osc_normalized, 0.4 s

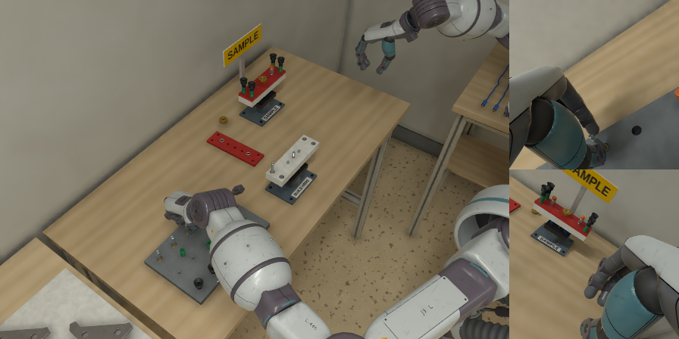R 690 -115 239, 0 0 -100, 99 15 0, 28, tips 21 34 153, 34 82 155, 9 82 154. L 755 604 50, 9 1 -100, -98 -15 -9, 6, tips 21 -40 153, 23 -77 155, 9 -55 93. Camera 92 997 1123, 47 -47 -75, -71 -71 0

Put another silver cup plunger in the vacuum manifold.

[0.000, 0.000, 0.000, 0.000, 0.000, 0.000, 0.52, 0.000, 0.000, 0.000, 0.000, 0.000, 0.000, 0.000, 0.000, 0.000, 0.000, 0.000, 0.000, 0.000, 0.000, 0.000, 1.00, 0.001, -0.024, 0.000, 0.002, 0.032, 0.001, 0.000, 0.000, 0.000]
